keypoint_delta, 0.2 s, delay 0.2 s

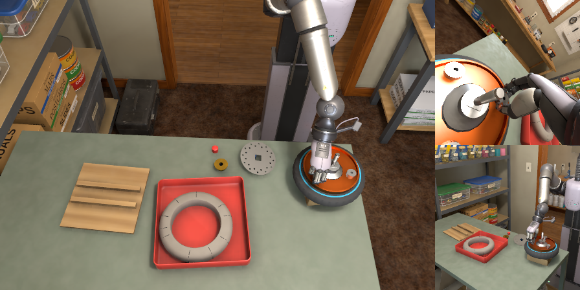R 280 863 514, 0 100 2, -20 2 -98, 17, tips 12 26 104, 21 55 105, 5 55 105, -9 36 47. Base. Camera 984, 0 81 58, 100 0 0

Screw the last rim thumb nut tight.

R502499501514500466486499524t503516495i498492497m500492497r500500500 B500500500
